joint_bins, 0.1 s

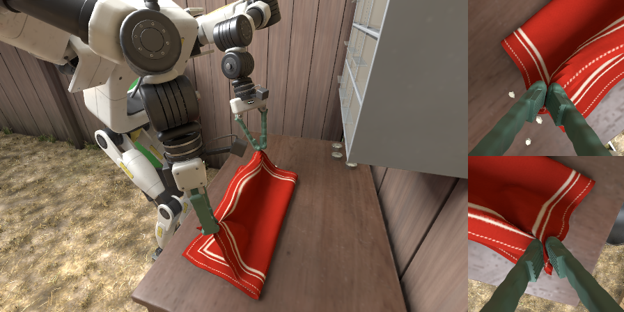R joints -19 134 33 104 -51 10 104, 607 -432 108, 19 0 -98, 60 -79 12, 2. L joints 135 -7 -103 89 -72 -7 -37, 577 -93 113, 34 -11 -93, -67 -73 -16, 1. Torso joints 381. Camera 812 -693 463, -41 75 -51, 89 46 -3

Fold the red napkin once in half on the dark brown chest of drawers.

123 128 125 129 130 129 128 0 118 128 131 128 125 127 126 11 128
